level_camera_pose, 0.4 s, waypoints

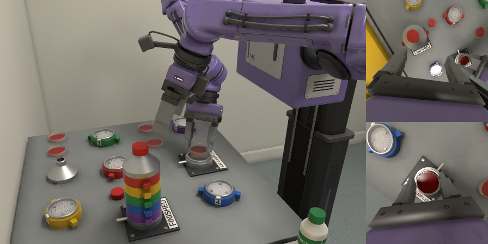R 45 469 823, -14 93 -34, -92 0 39, 54. L -28 289 622, -33 94 10, 29 0 96, 88. Base. Camera 1331, 0 43 90, 100 0 0
R511617456486593466408500539054 L493572406467594510529500596088 B500500500

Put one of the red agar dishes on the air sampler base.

R511620456486593466408500539051
